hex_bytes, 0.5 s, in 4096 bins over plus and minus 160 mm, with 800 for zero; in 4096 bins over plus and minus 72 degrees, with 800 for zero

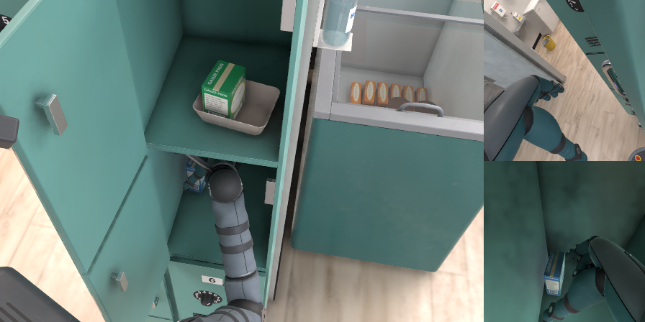R -83 909 691, -50 82 29, 43 -5 90, 63, tips 15 -7 125, 15 99 126, 6 43 74, -10 40 66, -21 39 59. L -313 485 298, 0 100 0, 57 0 -82, 96, tips 15 12 123, 21 -106 124, 4 -106 125, -13 -107 122, -28 -104 102. Camera 1957, 1 79 61, 100 -1 0

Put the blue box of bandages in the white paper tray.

7E5A469DD8387E97C25818008008008008008008008008008008008008008008008047FE800800800800000800800800800800800800800800800800800800800800
